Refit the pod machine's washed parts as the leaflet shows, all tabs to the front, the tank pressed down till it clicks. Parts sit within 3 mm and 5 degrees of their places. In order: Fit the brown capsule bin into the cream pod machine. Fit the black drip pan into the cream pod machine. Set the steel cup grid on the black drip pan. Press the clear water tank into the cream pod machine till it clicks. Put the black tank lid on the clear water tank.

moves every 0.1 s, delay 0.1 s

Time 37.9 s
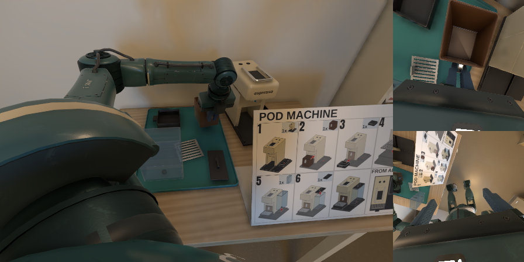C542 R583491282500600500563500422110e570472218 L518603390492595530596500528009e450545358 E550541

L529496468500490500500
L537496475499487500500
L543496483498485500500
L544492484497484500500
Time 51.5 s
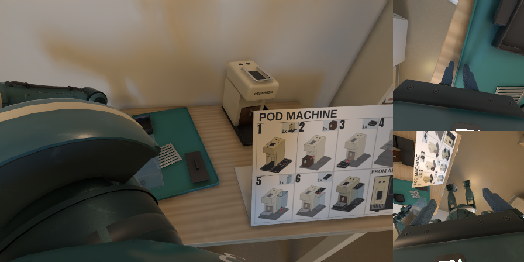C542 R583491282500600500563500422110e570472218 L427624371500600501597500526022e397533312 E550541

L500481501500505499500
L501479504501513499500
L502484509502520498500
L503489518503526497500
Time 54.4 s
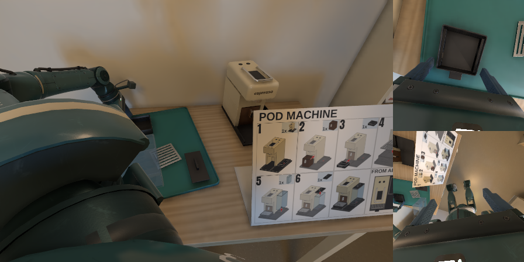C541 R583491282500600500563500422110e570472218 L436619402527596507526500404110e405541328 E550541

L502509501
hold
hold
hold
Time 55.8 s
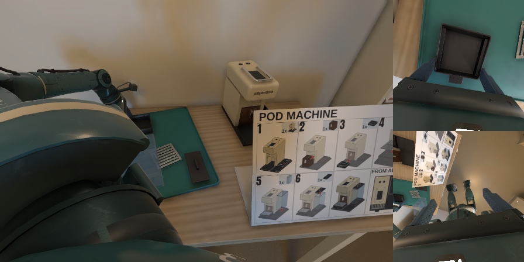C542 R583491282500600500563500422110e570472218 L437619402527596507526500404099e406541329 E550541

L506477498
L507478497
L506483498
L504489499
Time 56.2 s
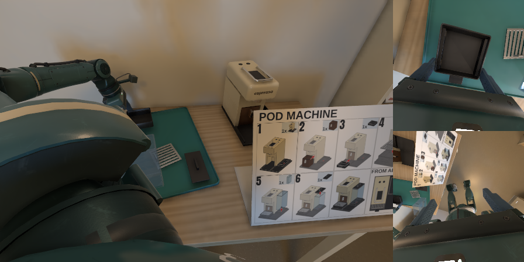C541 R583491282500600500563500422110e570472218 L439611401527596507526500404099e404540327 E550541

L502495499
hold
hold
L511500497500497499500
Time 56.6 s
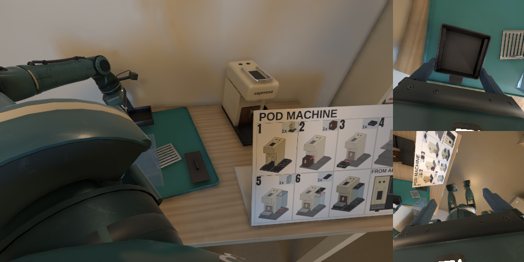C541 R583491282500600500563500422110e570472218 L440609401527596507526500404099e404540326 E550541

L524499495500493499500e500502499
L536498492500490500500e500501500
L543498490500487500500
L552498488500485500500
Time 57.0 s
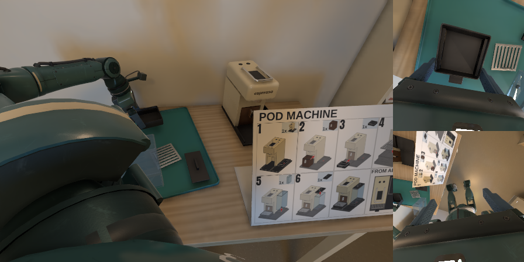C542 R583491282500600500563500422110e570472218 L451608398526596510537500407099e404540326 E550541

L558498486500484500500
L560498485500484499500
L559498484500483499500
L559498484500483499500
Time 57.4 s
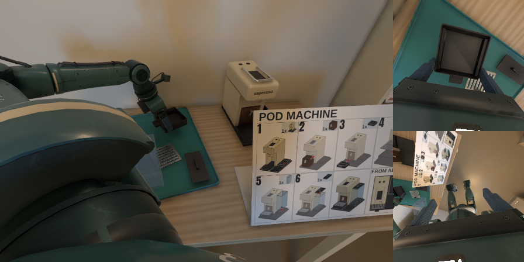C542 R583491282500600500563500422110e570472218 L474608392523596516557500418099e407539331 E550541

L558499484500483500500
L557499484500483500500
L556499482500483499500
L556500478500482499500
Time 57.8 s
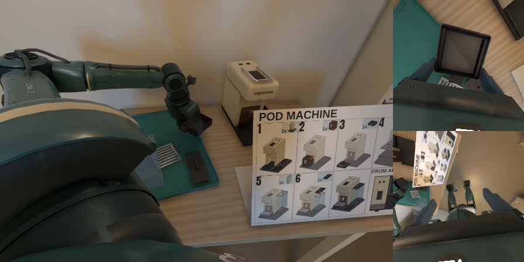C542 R583491282500600500563500422110e570472218 L501607384518596522577500437099e423540346 E550541

L555501477499482499500
L555499485499483499500e553501528
L558496494500484500500
L559497503500481500500
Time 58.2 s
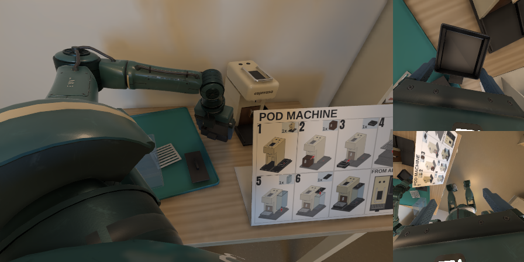C542 R583491282500600500563500422110e570472218 L525606377512596526591500458099e445541357 E550541

L557502505500477500500
L549506505500476499500
L540509503501478499500
L530510503501481499500
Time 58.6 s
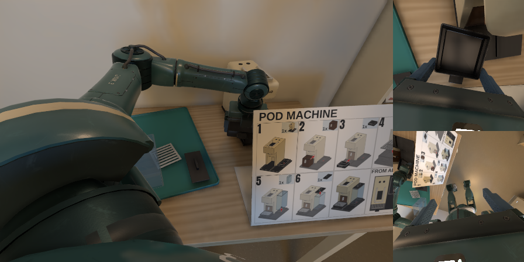C542 R583491282500600500563500422110e570472218 L544608379504596528599500486099e465543360 E550541

L523508502500484500500
L519507501500486500500
L517507500500488500500
L514506502500490500500
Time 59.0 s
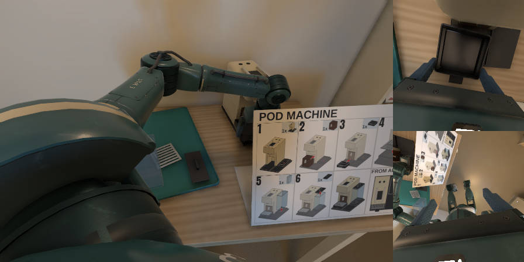C542 R583491282500600500563500422110e570472218 L554611379498596528600500509099e480546359 E550541

L513506503500492499500
L512507505
L511507506
L507504505
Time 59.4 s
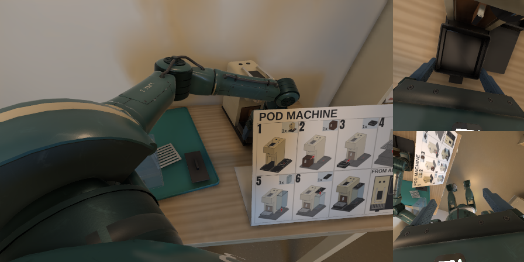C542 R583491282500600500563500422110e570472218 L560614381496596528598499518099e489548357 E550541

hold
hold
L500499500500499501500
hold
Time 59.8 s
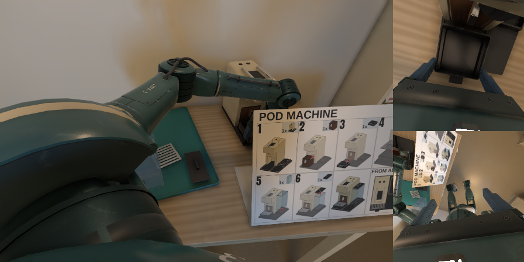C541 R583491282500600500563500422110e570472218 L561614382496596528598499518099e490549357 E550541

hold
hold
L498499502499500506500e510495497
L496499504498500511500
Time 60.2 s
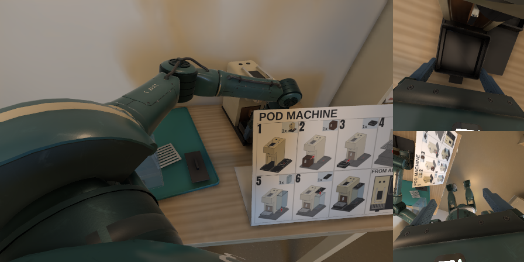C542 R583491282500600500563500422110e570472218 L560614382492596527598503519099e492548356 E550541

L498502504
L499507502500500503500
L501506501
L504503500
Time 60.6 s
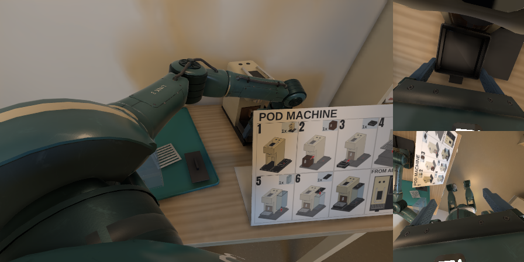C542 R583491282500600500563500422110e570472218 L560616383485595526598511519099e496548355 E550541

L504501501500500499500
L502501500501500497500
L500502500501500495500
L500503500501500494500
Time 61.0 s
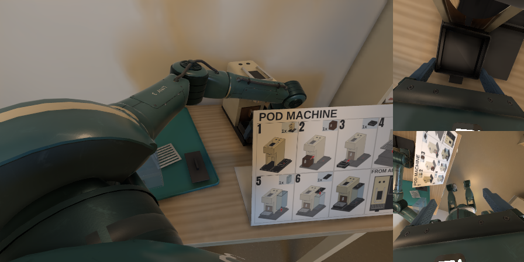C542 R583491282500600500563500422110e570472218 L561617383487595527598508519099e496549354 E550541

L499503500501500494500
L499503500501500495500
L497502505
L495500511
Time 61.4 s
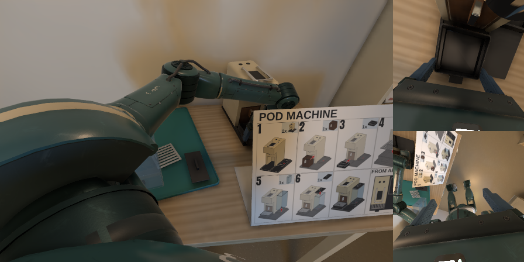C541 R583491282500600500563500422110e570472218 L560618384495596528598500519099e491550356 E550541

L496500511
L498500508
L499500504
hold
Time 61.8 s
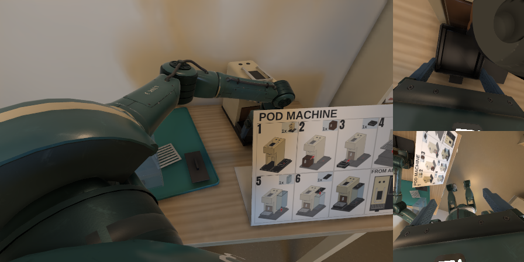C541 R583491282500600500563500422110e570472218 L559618387495596528598500518099e490550357 E550541

hold
L500500500500500500500
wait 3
L500500501500500500511
hold
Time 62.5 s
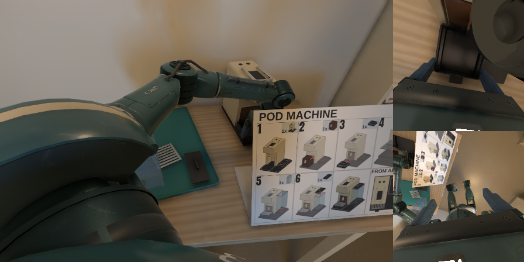C541 R583491282500600500563500422110e570472218 L559618387495596527598500518099e490550356 E550541

hold
hold
hold
hold
L500490499505499501500
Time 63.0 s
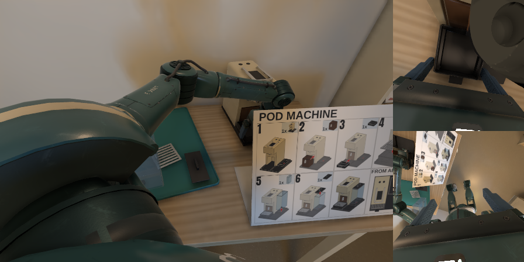C541 R583491282500600500563500422110e570472218 L559618387495596528598500518110e490550356 E550541

L499479498509499501500
L497474495
L492477492502499499500
L483485487496499497500
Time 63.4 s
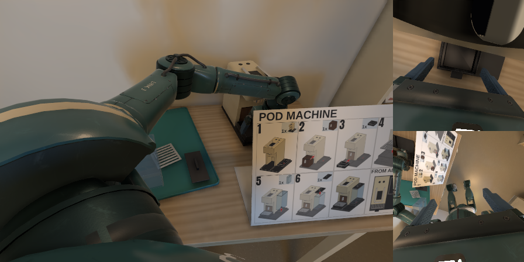C541 R583491282500600500563500422110e570472218 L558610386494593535598499519110e489547357 E550541

L473493483491499496500
L461500479485498496500e456496506
L453504478481497496460
L447504483479497496460
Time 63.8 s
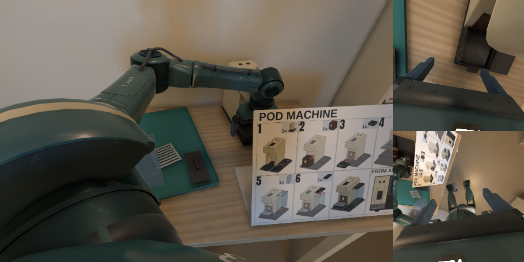C541 R583491282500600500563500422110e570472218 L543608377499598517597497523110e469544360 E550541

L444504490477497495460
L442502497475496494460
L440501500475496493460
L440501499476496493460
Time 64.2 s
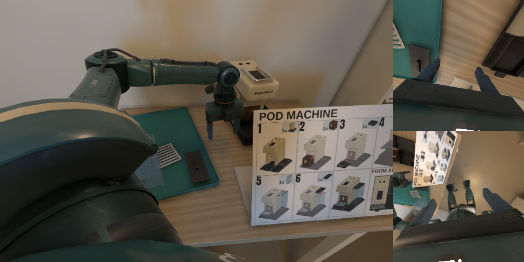C542 R583490282500600500563500422110e570472218 L519609375507598484596497528074e445545357 E550541

L440502497476495493460
L440503495476495493463
L440502495476495492500
L441501495477495492500
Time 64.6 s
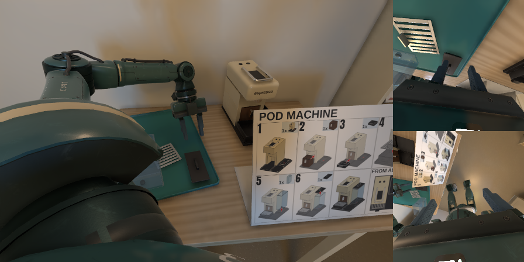C541 R583490282500600500563500422110e570472218 L494610373520586452593498535038e430543350 E550541

L441501495479495492500
L443501494481495493500
L447501494482495493500
L459501494483495493500
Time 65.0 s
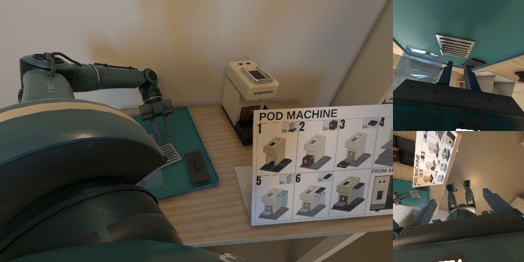C541 R583490282500600500563500422110e570472218 L470610371533566432590499543028e424542347 E550541

L470503495484495493500
L483503495487497494500
L493503496491498496500
L499502498495499498500
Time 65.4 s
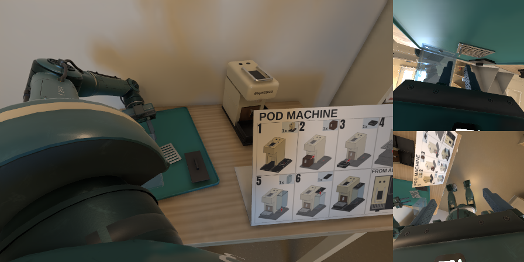C542 R583490282500600500563500422110e570472218 L461611370542549423588500548028e427546348 E550541

hold
hold
hold
hold
L503505496
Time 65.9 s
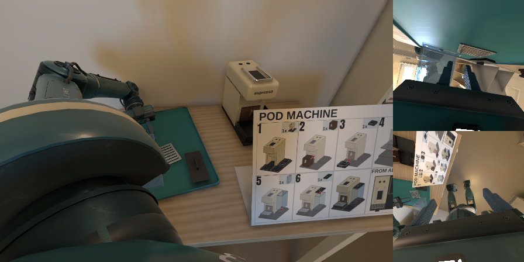C541 R583490282500600500563500422110e570472218 L461611370542547423588500548028e428547349 E550541

L506510492500499500500
L508512490
L507512490
L506511490500500499500
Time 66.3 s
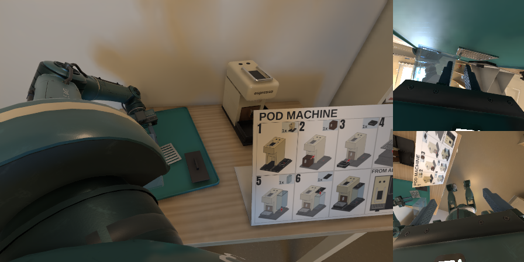C541 R583490282500600500563500422110e570472218 L464615366543547423587500549028e427547348 E550541

L505510492
L504508494
L503506495
hold
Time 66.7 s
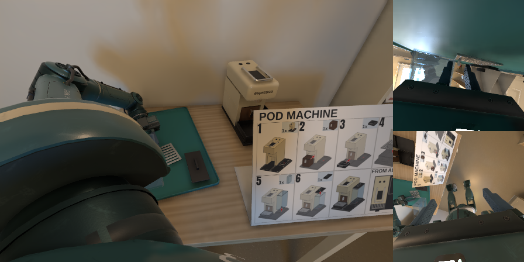C542 R583491282500600500563500422110e570472218 L466619363543547423587500549028e427547348 E550541

hold
L500500500
L500500500500500500472
hold
hold
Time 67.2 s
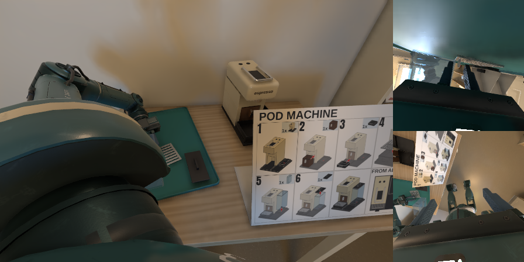C541 R583490282500600500563500422110e570472218 L466620363543547423587500549017e427547348 E550541

hold
hold
hold
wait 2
L501495501
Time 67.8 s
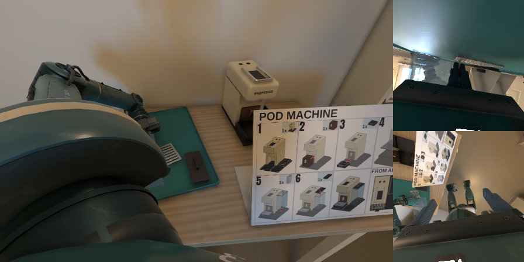C541 R583490282500600500563500422110e570472218 L466620363543547423587500549003e427547348 E550541

L501490502
L502485504
L504481507
L507478509
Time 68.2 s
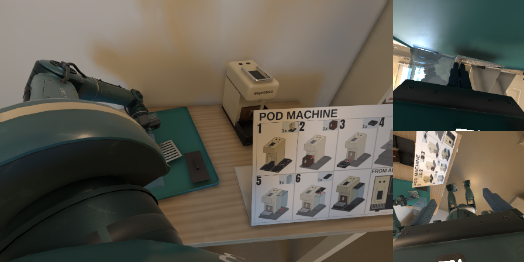C541 R583490282500600500563500422110e570472218 L467615364543547423587500549003e426546348 E550541

L509478509
L509482507
L507488505
L504494502
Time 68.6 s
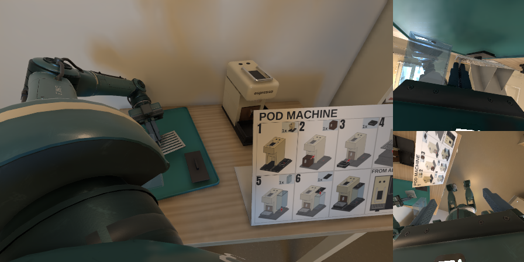C541 R583490282500600500563500422110e570472218 L470606367543547423587500549003e425544347 E550541

hold
hold
hold
L512498500500497500500
L525496501500495500500
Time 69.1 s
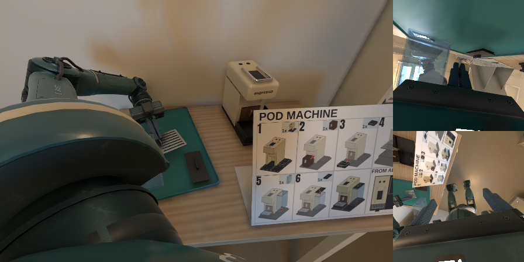C542 R583490282500600500563500422110e570472218 L471606367544547423587500549003e425544347 E550541

L538495502500492500500
L545494502500490500500
L552493502500489500500
L555492502501489500500
